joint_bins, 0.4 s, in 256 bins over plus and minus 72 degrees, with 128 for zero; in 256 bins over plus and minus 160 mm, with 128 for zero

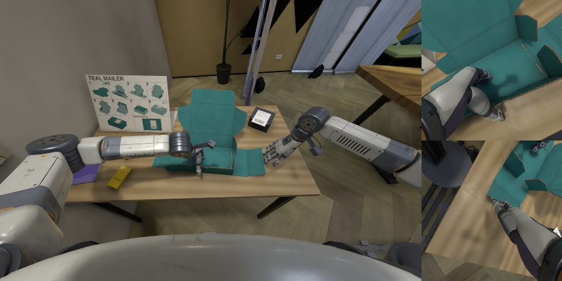R joints 55 65 -66 108 77 -82 -42, 441 -347 861, -7 -52 -85, 12 84 -53, 26, tips 56 104 75, 27 143 97, 5 147 110, -18 145 97, -40 123 85. L joints 65 36 -93 114 47 -70 87, 436 45 815, -31 -18 -93, -95 5 31, 89, tips 14 5 125, 21 -98 125, 4 -99 125, -13 -99 122, -27 -98 106. Torso joints 696. Base. Head 0 52. Camera 121 -2 1400, 62 0 -79, 0 -100 0

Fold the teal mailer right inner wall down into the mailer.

131 127 130 131 130 123 131 91 128 128 128 128 128 128 128 130 123 128 128 128 128 128 128 128 128 128 128 128 128 128 244 128 128 128 128 128 128 128 128 128 128 127 127 128 128 128 128 128 128 128 128 128
